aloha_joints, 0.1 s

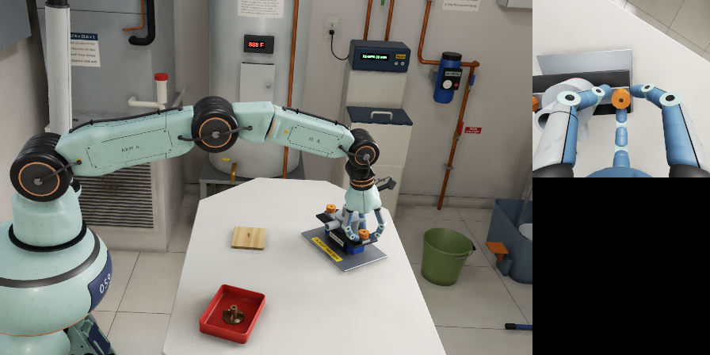R joints -11 63 37 2 62 101, 724 150 90, 18 9 -98, -2 -100 -9, 33, tips 0 -25 147, 21 12 146, -21 13 147. Torso joints 302. Base. Camera 474 -980 807, -1 89 -45, 100 4 5
[-0.184, 1.107, 0.649, 0.041, 1.089, 1.763, 0.24, 0.000, -0.025, 0.147, 0.021, 0.012, 0.146, -0.021, 0.013, 0.147, 0.302, 0.000, 0.000, 0.000]

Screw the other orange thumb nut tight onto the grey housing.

[-0.184, 1.107, 0.649, 0.041, 1.089, 1.763, 0.19, 0.000, -0.020, 0.147, 0.018, 0.010, 0.146, -0.017, 0.010, 0.147, 0.302, 0.000, 0.000, 0.000]
